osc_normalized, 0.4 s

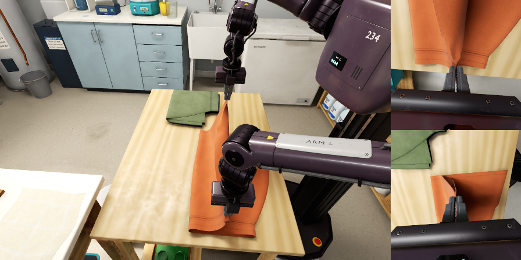R 417 -200 1028, 0 -1 -100, -97 25 0, 2. L 527 219 907, -1 0 -100, -97 25 1, 3. Base. Camera 681 488 1505, -14 -72 -68, -98 18 1

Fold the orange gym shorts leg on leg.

[-0.132, 0.035, -0.043, 0.013, -0.014, 0.000, 1.00, -0.053, 0.013, -0.017, -0.003, -0.010, -0.014, 0.92, 0.000, 0.000, 0.000]
